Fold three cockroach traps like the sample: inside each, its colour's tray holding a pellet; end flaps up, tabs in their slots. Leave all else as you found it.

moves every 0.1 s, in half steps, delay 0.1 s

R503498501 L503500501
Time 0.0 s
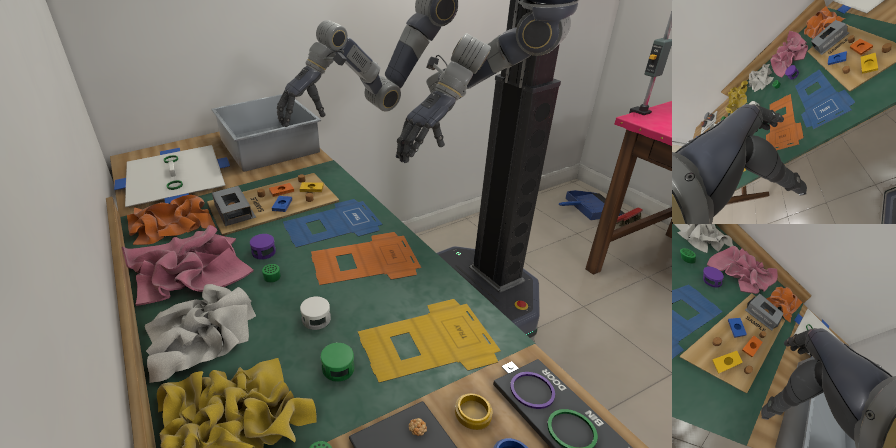C533 R469624574500600500410500456096t515488623i521606624m504606625r487607622l472604602e531627624 L544623510500600500590500544096t515512623i521394624m504394625r487393622l472396602e573611583

B500502500
B502508500
B504517499
L503500494 B505526499
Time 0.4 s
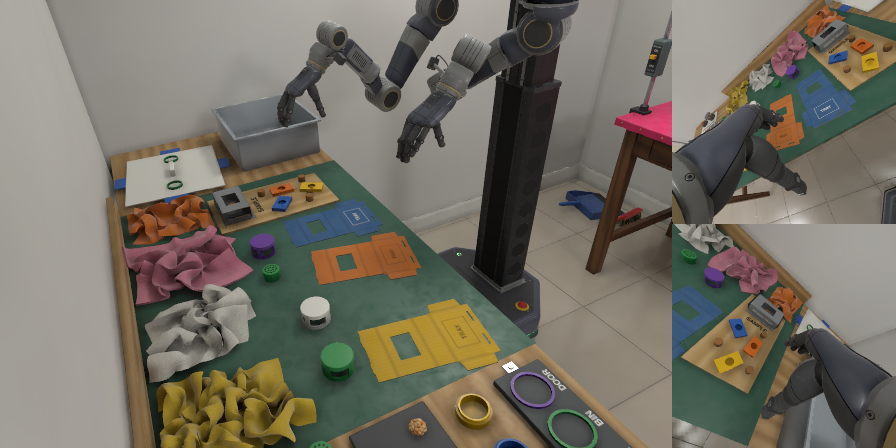C533 R470623572500600499410500456096t515488623i521606624m504606625r487607622l472604602e532627623 L544623508500600500590500544096t515512623i521394624m504394625r487393622l472396602e574611581

B507534498
B508541498
B510548498
B511553498
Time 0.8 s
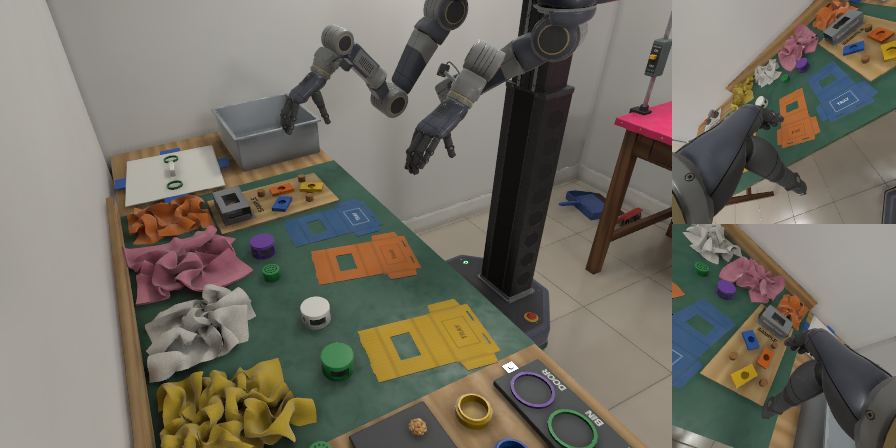C533 R474624556500600500410500457096t515488623i521606624m504606625r487607622l472604602e535627609 L548623492500600500590500543096t515512623i521394624m504394625r487393622l472396602e577611567

B512558497
B512562497
B513565497
B514566498
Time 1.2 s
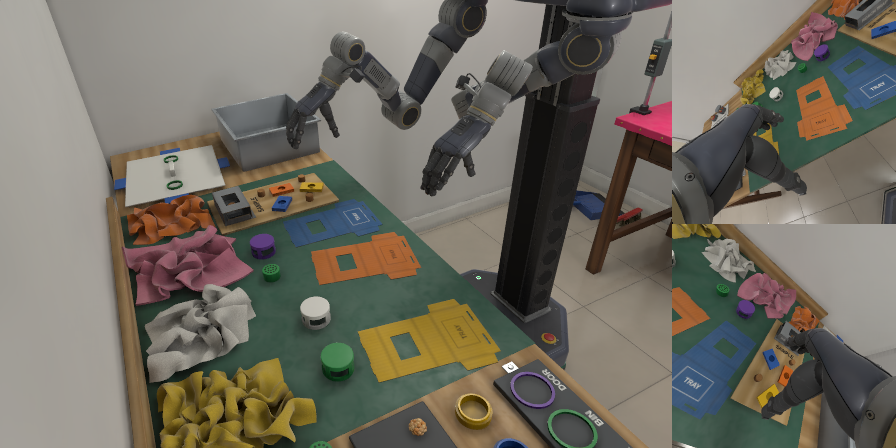C533 R480624532500600500409500458096t515488623i521606624m504606625r487607622l472604602e542627585 L553623467500600500591500542096t515512623i521394624m504394625r487393622l472396602e583611543

B514567497
B513567497
B513566497
B513563498
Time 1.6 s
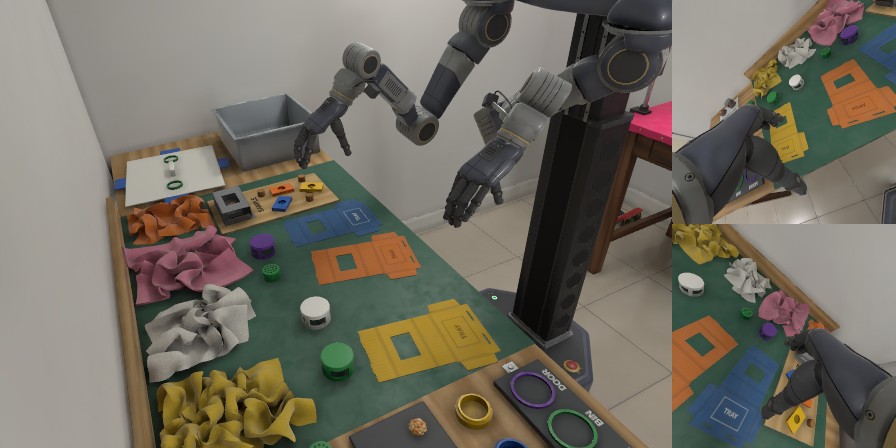C533 R487624503500600500409500459096t515488623i521606624m504606625r487607622l472604602e549627556 L560623438500600500591500542096t515512623i521394624m504394625r487393622l472396602e590611514

B512560497
B511555497
B510550498
B509543499
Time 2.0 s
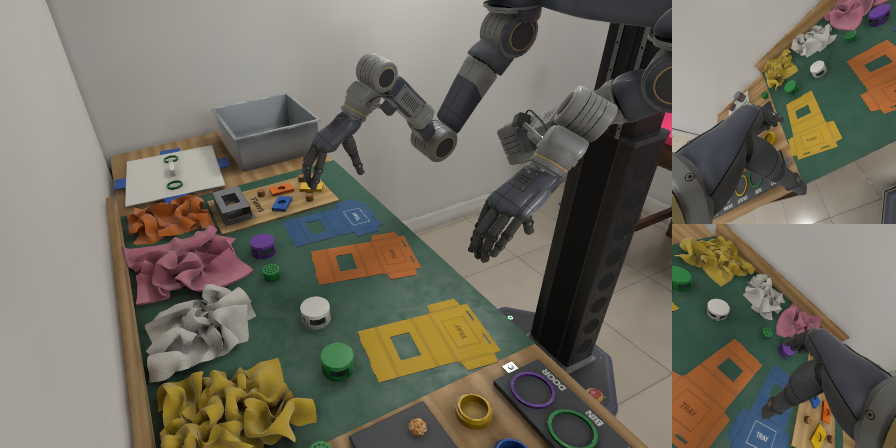C533 R493623478500600500409500459096t515488623i521606624m504606625r487607622l472604602e556627530 L565623412500600500591500541096t515512623i521394624m504394625r487393622l472396602e596611487

B508536498
B506529498
B504521499
B503513500
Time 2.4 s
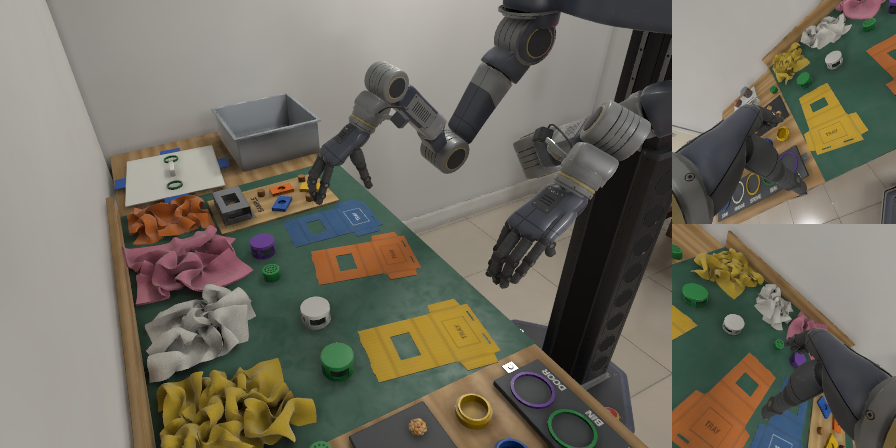C533 R496624464500600500408500460096t515488623i521606624m504606625r487607622l472604602e559627514 L568623397500600500591500540096t515512623i521394624m504394625r487393622l472396602e600611471

hold
hold
hold
hold
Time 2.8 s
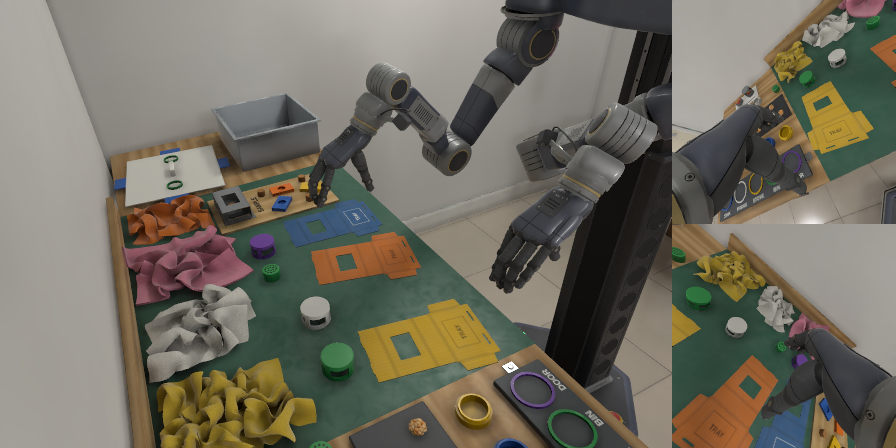C533 R497623462500600500408500460096t515488623i521606624m504606625r487607622l472604602e560627511 L568623396500600500591500540096t515512623i521394624m504394625r487393622l472396602e601611468

hold
hold
hold
hold
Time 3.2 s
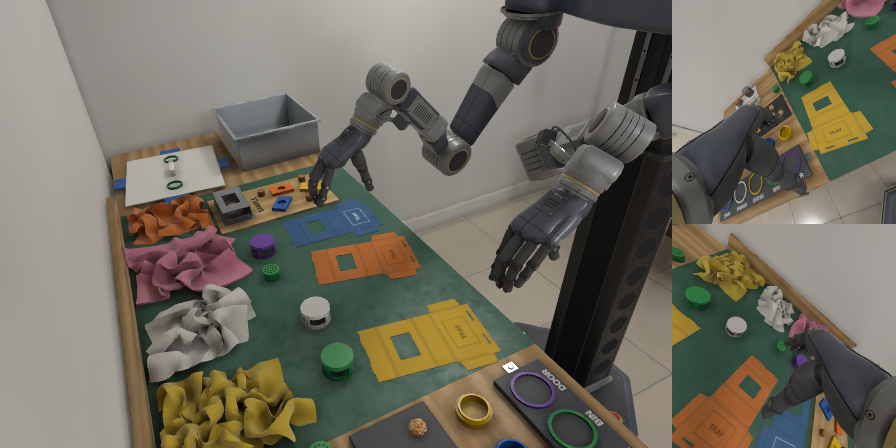C533 R497623462500600500408500460096t515488623i521606624m504606625r487607622l472604602e560627511 L568623396500600500591500540096t515512623i521394624m504394625r487393622l472396602e600611468

hold
hold
Ri499500500m500491500r500498500
Ri497500500m500470494r500475500l501490505
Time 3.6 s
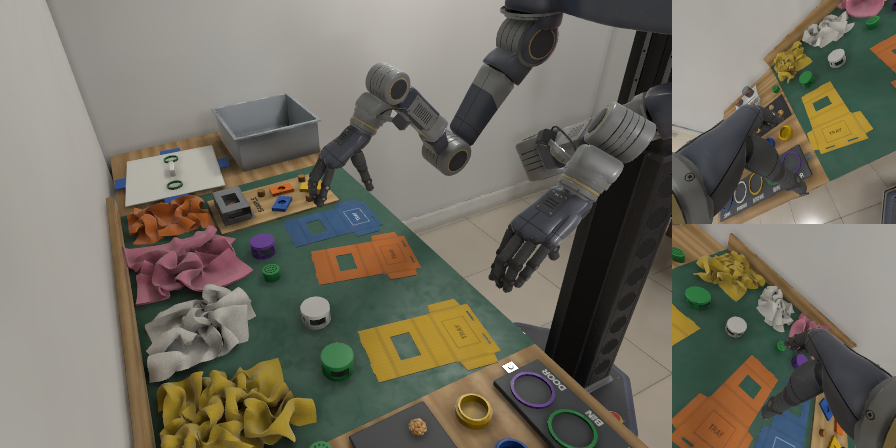C533 R496623463500600500408500460096t515488623i521606624m504606625r487607622l472604602e560627511 L568623396500600500591500540096t515512623i521394624m504394625r487393622l472396602e600611468

Ri495500500m501447474r501445484l504460505
Ri495500500m502449453r502440459l507438484
Rm502469457r503461446l506447457
Rm501490474r502486464l503474455
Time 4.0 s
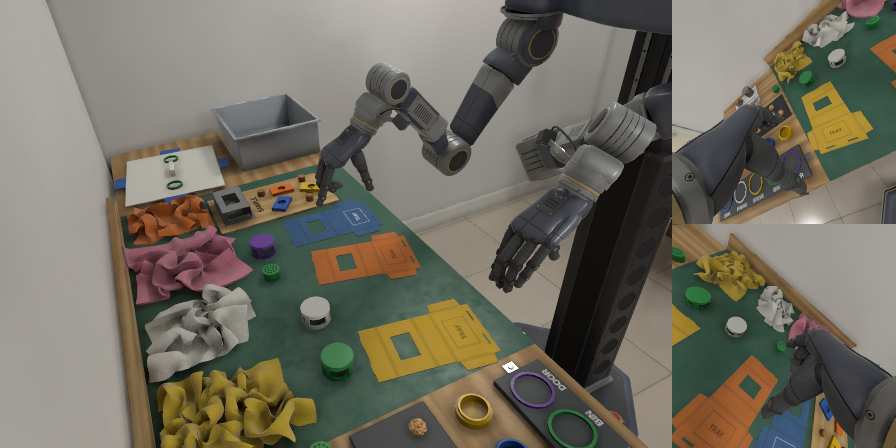C533 R496623462500600500408500460074t515488623i516605624m505548590r489545595l477551600e560627511 L568623396500600500591500540096t515512623i521394624m504394625r487393622l472396602e601611468

Rl500497472
Rr500500498l500500493
Rr500500496l500501496
Lt504498501i500498499
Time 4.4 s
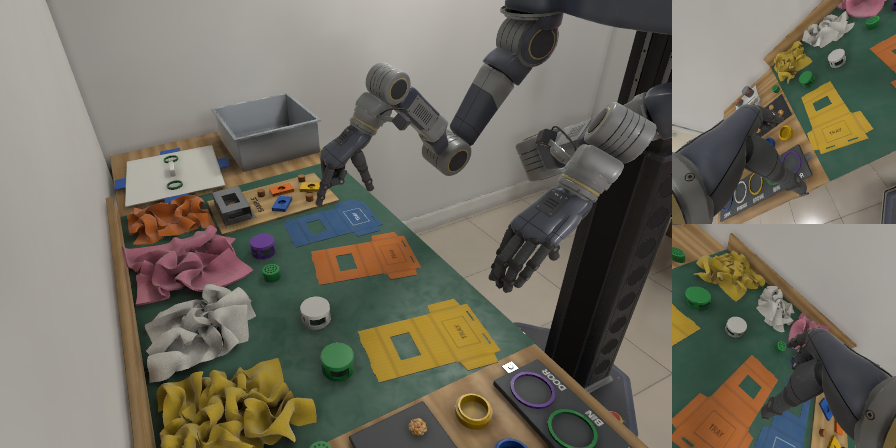C533 R496623462500600500408500460072t515488623i515605624m506544575r490540570l478538562e560627511 L568623396500600500591500540096t515512623i521394624m504394625r487393622l472396602e600611468

Rr500500498l501500498 Lt530479502i501490496m500493499r500498499
Rr500500499l501500499 Lt555449491i503474485m500482496r499488496l498497498
Lt555421471i505467477m500468489r497480491l494491493
Lt522411454i505472477m500463480r496468480l490485487
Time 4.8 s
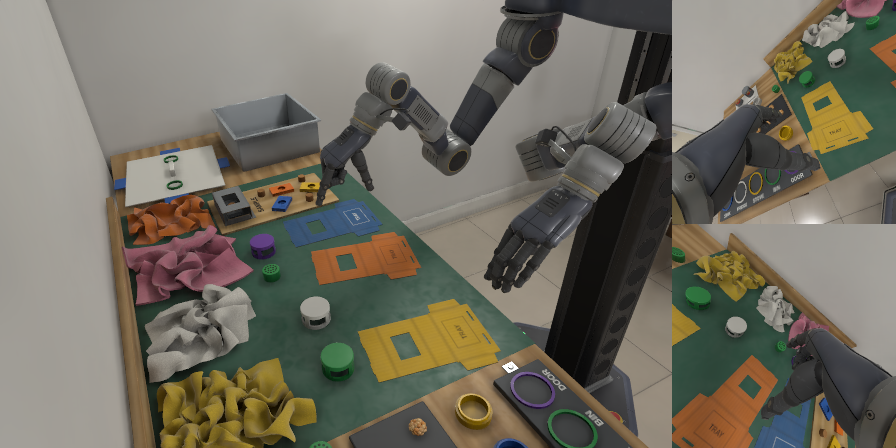C533 R496623463500600500408500460072t515488623i515605624m506544575r490540567l479539560e560627511 L568623396500600500591500540087t558482622i523379617m504382623r487386619l471395602e600611468

Lt490431460m500476485r496475482l490482483
Lm500489491l493488488
Lt489487492i500497497m501496496r499499499l497497497
Lt492499503i501505505m500518513r500508507l499500500
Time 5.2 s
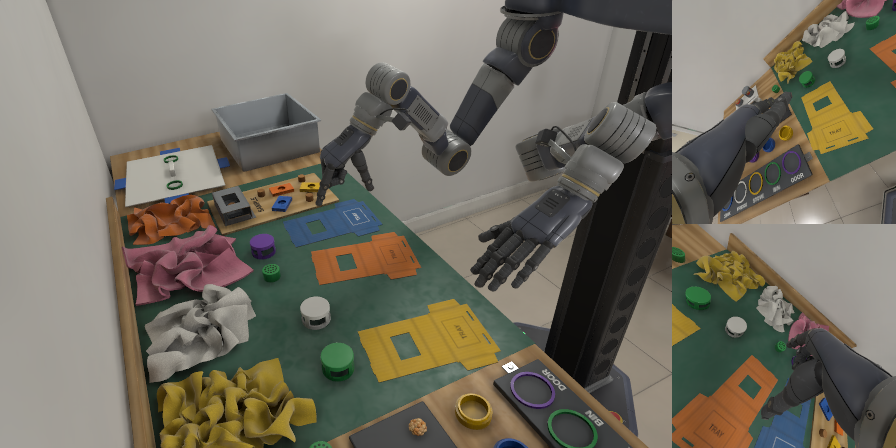C533 R496624463500600500408500460072t515488623i515605624m506544575r490540566l479539559e560627511 L568623396500600500591500540030t563401577i527360601m504351606r483358600l461378587e600611468

Lt491508511i502515512m501573517r503550521l502522515
Lt484515516i502525518m501606483r506593498l510563512
Lt477519513i502517511m501585446r507592458l517581481
Li501511506m501539445r505553440l514560453
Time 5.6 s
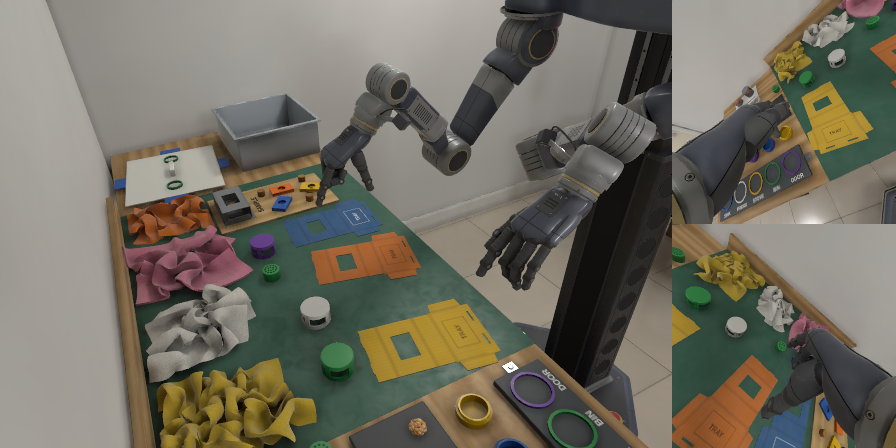C533 R496624463500600500408500460072t515488623i515605624m506544575r490540566l479539559e560627511 L568623396500600500591500540000t549410590i528378616m505442611r486432616l467422605e600611468

Lt489509504i500509504m500506472r502514459
Lt496503500m500500493r500501486l503501478
Lt499502501m500499495r500500494
Lt500501500l500499497
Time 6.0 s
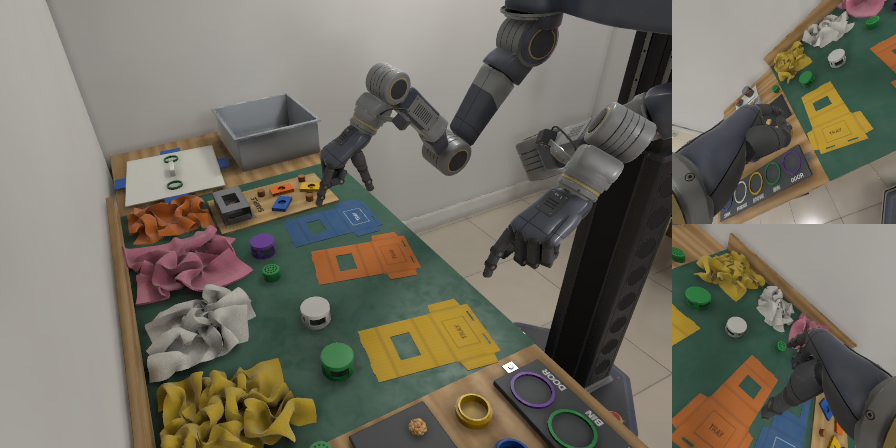C533 R496623463500600500408500460072t515488623i515605624m506544575r490540566l479539559e560627511 L568623396500600500591500540000t533421595i529389621m505460568r490463563l478463556e601611468

L502498499t500501500m500500497
L499494498499500503500
L495488496498502504500e494502490
L492480491497504506500e489506481
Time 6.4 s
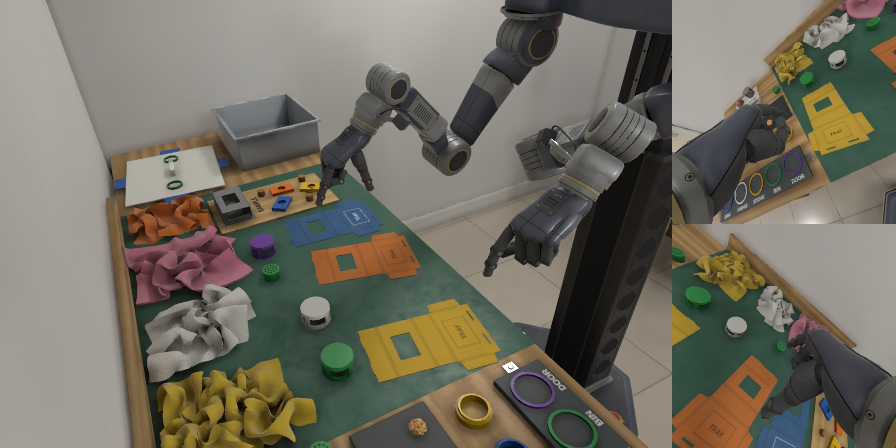C533 R496624463500600500408500460072t515488623i515605624m506544575r490540566l479539559e560627511 L568622396499600500592501540000t533422595i529390621m505460564r490463559l478462554e600611468

L488474488496504509500e489506477
L486468488493506511500e488508475
L485462486491508512500e485510467
L484458484489510513500e484510461
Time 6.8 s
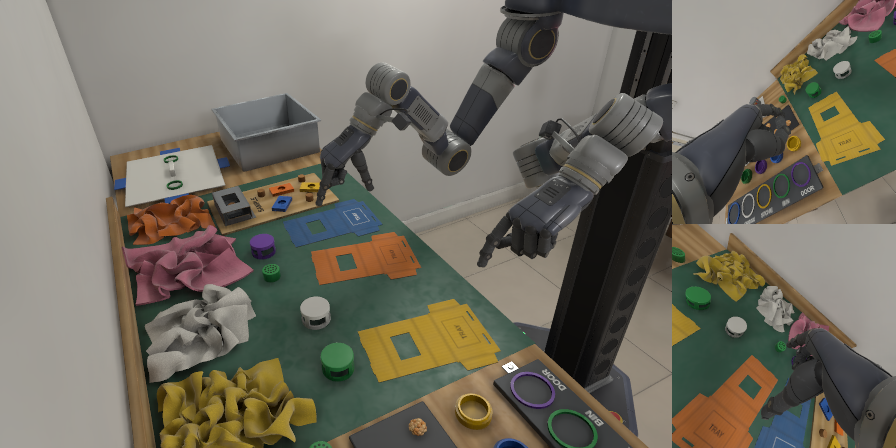C533 R497624462500600500408500460072t515488623i515605624m506544575r490540566l479539559e560627511 L564616393492600495593509536000t533422595i529390621m505460564r490463559l478462554e598612463

L483454482488512514500e483510455
L484450484488514514500e482512450
L486448488485516514500e485514444
L488448488481518511500e490516439
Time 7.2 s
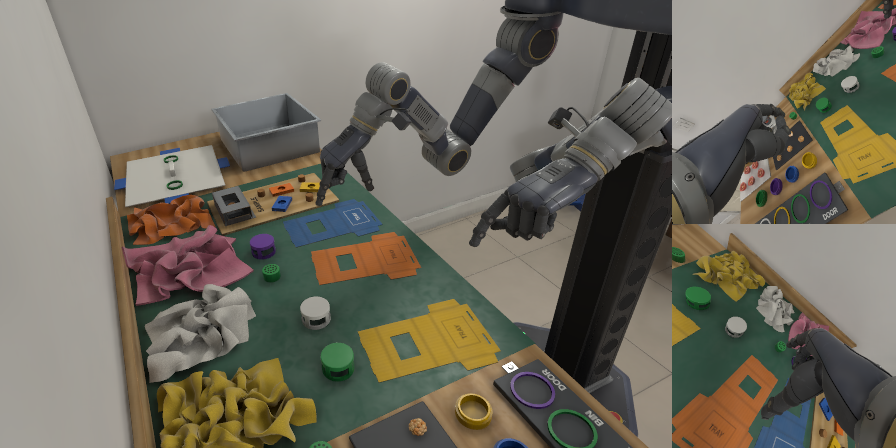C533 R496623462500600500408500460072t515488623i515605624m506544575r490540566l479539559e560627511 L560605389481597487594522525000t533422595i529390621m505460564r490463559l478462554e594614453

L492450491479520508500e492516435
L495456496477522504500e496516430
L497462499476524503500e501518427
L496460505473524502500e505514434
